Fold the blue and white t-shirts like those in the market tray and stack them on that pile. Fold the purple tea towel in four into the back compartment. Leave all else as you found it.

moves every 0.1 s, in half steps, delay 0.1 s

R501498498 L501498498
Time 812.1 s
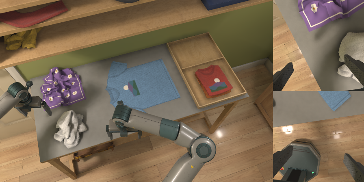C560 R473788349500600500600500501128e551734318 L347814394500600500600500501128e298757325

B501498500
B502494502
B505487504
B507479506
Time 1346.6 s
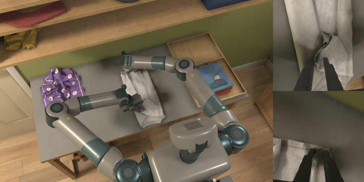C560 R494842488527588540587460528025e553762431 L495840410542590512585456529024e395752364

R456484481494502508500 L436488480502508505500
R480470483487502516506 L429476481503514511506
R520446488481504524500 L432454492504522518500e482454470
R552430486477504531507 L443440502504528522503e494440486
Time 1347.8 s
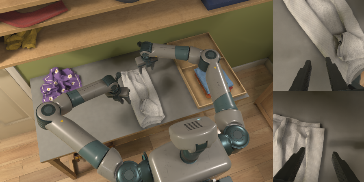C560 R507825471501599513595495532068e588754439 L471826419527596507594475476038e393740359

R554490409479502510500 L474490563513548509500
R548492408479502510506 L476492564513546509500
R542494407482502509500 L478496563512546508500
R535496407486500506504 L481498562512544508500
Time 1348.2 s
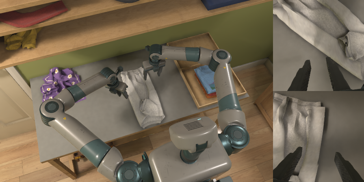C560 R514824459496600504595503531082e599755439 L468825428525597506586481454039e395741362

R526500407490500502500 L487498561510544507500e532504539
R517504407495500497504 L491500561509542509500e538504544
R510508406 L495500561509542509500
R502510404500500496504 L501502564509540509500
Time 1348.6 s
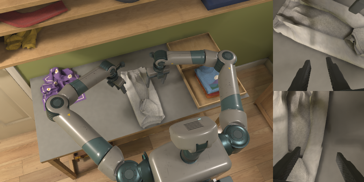C560 R518824442495600499595505531090e606757438 L466825440522597505571487431039e401742369

R496514403500500496500 L504504565507540508500
R488516401500498496504 L511504566507540508500
R482520400 L514506568508540506500
R475522397500500496504 L517508567510540507500
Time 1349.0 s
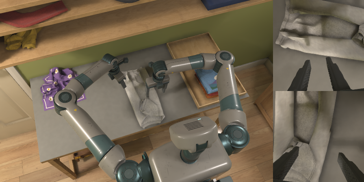C560 R516827427497600500595503531098e602758438 L467826451519598504554493416039e409745377

R469526394500500496500 L520510569510540507500
R464528396500500496500 L521510567507540508500e573514556
R467526411 L521508558507534508500
R473520430499500497500 L517506545506526505500
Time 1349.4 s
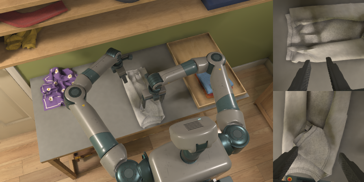C560 R510831411500600500595500531102e591762439 L470828462516599503534498406039e419747385

R484510458 L514504525
R491504478500500500503
L501498503502502501500
hold
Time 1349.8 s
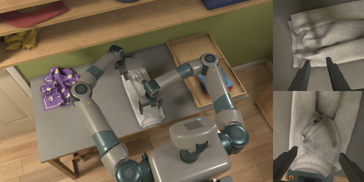C560 R508833406500600500595500531105e586763438 L471829465516599504528500404039e422748387

L501498498
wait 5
L499498497
hold
hold
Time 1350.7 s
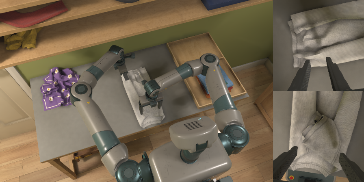C560 R508833406500600500595500531105e586763438 L471829465515599504528500404039e422748387

R499498497
hold
hold
R501506498
R501514498
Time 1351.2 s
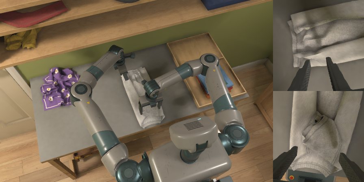C560 R508833406500600500595500531105e586763438 L471829465515599504528500404039e422748387

R501526498500502500500
R499534497500504500503
R497540496
R497542496500504500500
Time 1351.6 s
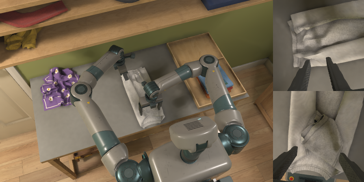C560 R508837406500600500596500530108e586765438 L471829465515599504528500404039e422748387

R499536497
R501528498
R501516498
hold
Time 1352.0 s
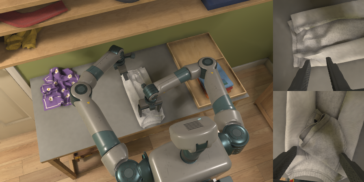C560 R508843406500600500596500528108e585770437 L471829465515599504528500404039e422748387

hold
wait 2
R501500498500502500500
R501502498
R501504498
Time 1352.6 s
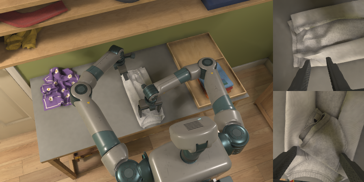C560 R508844405500600500596500528108e585771437 L471829465515599504528500404039e422748387

R501504498
R501504498
R501504498
R501504498
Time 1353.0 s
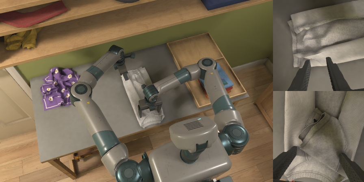C560 R508845405500600500596500527108e585771437 L471829465515599504528500404039e422748387

R501504498
R504504493
R505504487
R506502480
R508502475
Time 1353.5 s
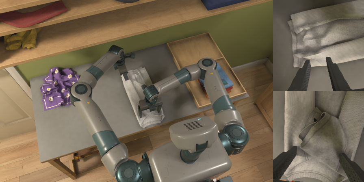C560 R508845404500600500596500527108e585771437 L471829465515599504528500404039e422748387

R508502471 L501496498
R510502467
R511502465
R511502465
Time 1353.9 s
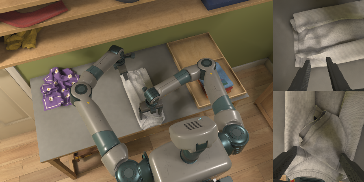C560 R509845400500600500596500527108e585772437 L471829465515599504528500404039e422748387

R512502464
R512502464
R512502464
R511502465
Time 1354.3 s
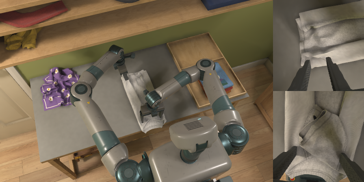C560 R510845395500600500596500527108e584773437 L471829465515599504528500404039e422748387

R510504467
R509502469
R510502472
R508504475
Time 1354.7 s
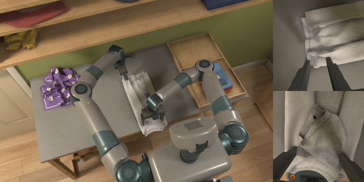C560 R511845391500600500596500527108e582774436 L471829465515599504528500404039e422748387

R507504481
hold
hold
hold
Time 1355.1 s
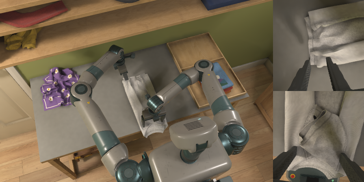C560 R512845389500600500596500527108e582774436 L471829465515599504528500404039e422748387

hold
R505502491
R506502485
R507502481
R507502481
R506502485
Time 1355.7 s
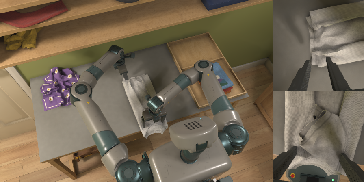C560 R512845388500600500596500527108e581774436 L471829465515599504528500404039e422748387

R506500489498500499497 L501498498500500500503
R504486493498502499500
R504468497498506499495
R504446502500512500500
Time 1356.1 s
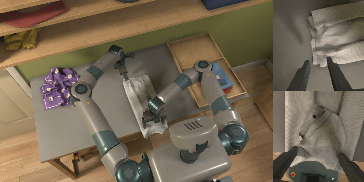C560 R513843387500600500596500526100e581774436 L471829465515599504528500404042e422748387

R505432507500518500496 L501496498500500500503
R508432515499526502500
R511444526497534501496 L499496497
R513456540496540503500 L499498497498500499500
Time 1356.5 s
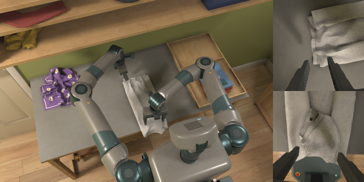C560 R514834388500600500599500516092e582769437 L471828465516599504528500404045e422748387

R514462552498542504496
R514468564498544504500 L499500497497500501500
R512472572499544502496 L501500498497500501503
R511478578499544502500
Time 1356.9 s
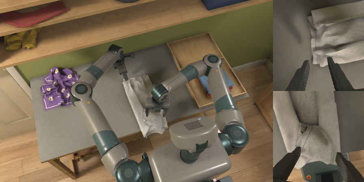C560 R516828397498600498600502493084e590765438 L471829465516599503528499404046e423748387

R508482581499542502496 L501500498498500499500
R503486581498542504500 L500500496498500499500
R500490579498542504497
R498494578498544504500 L499500497496500498500
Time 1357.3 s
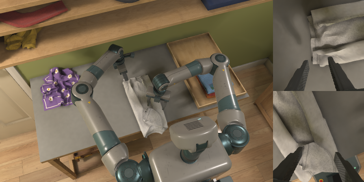C560 R517825412496600498594503466077e600763438 L471829465516599502528497404048e423748388

R494496576499544502496
R492498577497544501500 L501500498496500500500
R489500578496542503497e512498499 L501500498497500501503
R487502581496542503500 L502502496497500501500
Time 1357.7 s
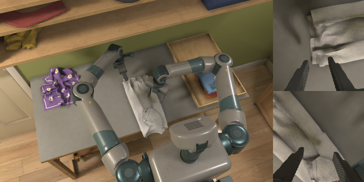C560 R516825424494600497583503444070e603763438 L471829465516599500528495404051e424749389

R486502583498542504497 L502502496498500499500
R484502584499544502500 L502502496496500498500
R484502584499544502497 L501502498
R481502585496542503500 L501504498496500498500
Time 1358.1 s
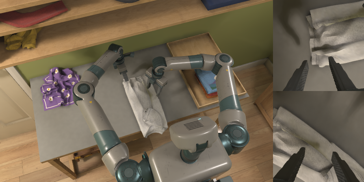C560 R513826438492600496567502426064e603763438 L471830465517599498527493404051e425750389

R480502586496542503497 L500504496496500498503
R478504586495540502500 L502504496
R476508585494536499500 L502506496496500500500
R475516584490532497500 L501508498
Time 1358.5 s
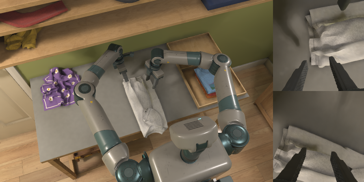C560 R511827451491599495551500414061e601764438 L471831465518598496528491404054e426751389

R473524583488528496496 L502512496496500500500
R471532582486526497500 L502514496
R472538580487524495500 L502514496496500498500
R474536568488520496500 L502512496
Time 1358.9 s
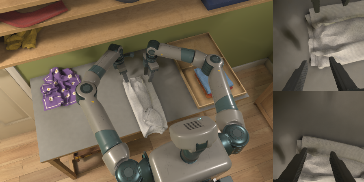C560 R506832466492599487534491407057e589766438 L471833465518598494527489404054e428753391

R480528551492516498500 L502508496
R489516530
R495506513 L501500498
hold
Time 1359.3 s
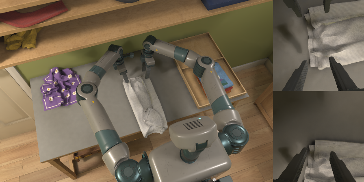C560 R503835473492598484528487405057e581767437 L471835465518598493527488405054e428754391

hold
hold
R501504498 L499504497500500500503
R501510498503500499500 L500512496
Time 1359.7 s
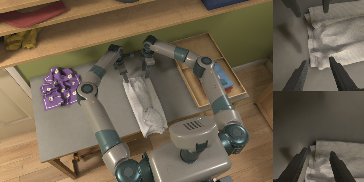C560 R503836474491598484528487405057e581767437 L471835465518598493527488405055e428754391

R498520499 L500522496
R498528499504500500500 L500532496502500501500
R497534501 L499538497504500502500
R498536499505500503500 L499538497e507522504
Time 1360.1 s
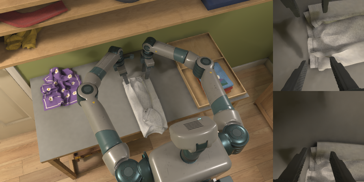C560 R503840474492599486528489405057e580769437 L471840465518598494527489404057e428757391

R498530499 L499532497e506518501
R500522500 L500524496502500501500e506512501
R500512500 L500514496
hold
